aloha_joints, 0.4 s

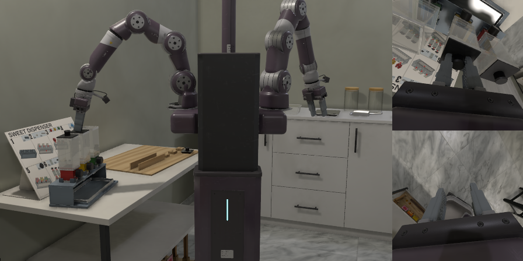R joints 40 7 18 132 -47 10 -130, 284 -416 289, 13 -27 -95, -71 -70 11, 48. L joints 104 12 37 93 4 26 -9, -35 594 280, -3 23 -97, -99 -14 -1, 24. Torso joints 787. Base. Camera -1736 3 592, 98 7 -19, 7 -100 -1
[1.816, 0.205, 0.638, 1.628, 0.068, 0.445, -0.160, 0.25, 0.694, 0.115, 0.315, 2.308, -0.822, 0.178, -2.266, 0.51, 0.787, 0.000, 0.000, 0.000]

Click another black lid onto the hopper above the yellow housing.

[1.819, 0.185, 0.628, 1.640, 0.068, 0.476, -0.162, 0.13, 0.697, 0.122, 0.303, 2.312, -0.812, 0.178, -2.279, 0.51, 0.787, 0.000, 0.000, 0.000]
